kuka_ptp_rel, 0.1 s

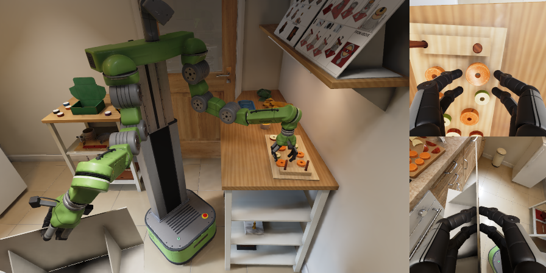R joints 37 12 82 23 76 144 -91, 362 -625 1123, -44 -53 -73, -87 45 20, 0, tips 18 -6 145, 18 7 145, -18 8 146, -18 -5 146. L joints 16 10 56 41 51 -136 75, 562 338 920, 0 0 -100, -76 -65 0, 56, tips 18 36 147, 18 -36 147, -18 -36 147, -18 36 147. Torso joints 735. Base. Camera 947 -553 1662, -62 56 -55, 70 72 -5

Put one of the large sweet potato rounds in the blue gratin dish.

L: PTP_REL {A1 -0.07, A2 0.13, A3 -0.13, A4 -0.06, A5 -0.09, A6 0.13, A7 -0.02}
L: GRIP(56.3)
